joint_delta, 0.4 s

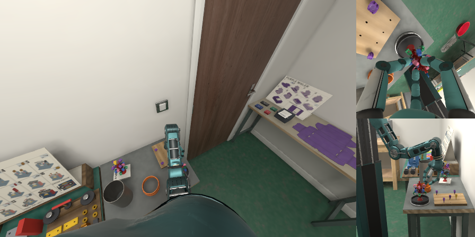R joints -27 23 89 7 -103 149, 425 149 144, -26 -41 -87, -43 -76 48, 26, tips 0 -22 153, 18 11 153, -19 11 153. Torso joints 835. Base. Head 20 47. Camera 105 27 880, 64 23 -73, 34 -94 0

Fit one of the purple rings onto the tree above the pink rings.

R442488505477463238501t500500500i500500500m500500500 B500500500 E501501
